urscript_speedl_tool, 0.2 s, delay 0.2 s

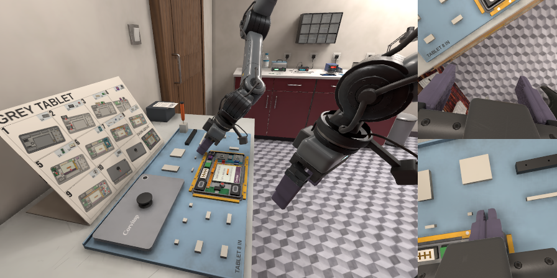R -29 361 602, -55 83 11, 21 1 98, 5. L 166 257 285, -16 96 23, 82 0 58, 94. Base. Camera 395, -1 47 88, 100 1 0

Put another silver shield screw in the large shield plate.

speedl(in_tool([0.013, 0.001, -0.041, 0.14, 0.00, -0.20]), a=5) # right
rq_move(237) # right
speedl(in_tool([0.000, 0.000, 0.000, 0.00, 0.00, 0.00]), a=5) # left
rq_move(1) # left
set_base([0.000, 0.000, 0.00])
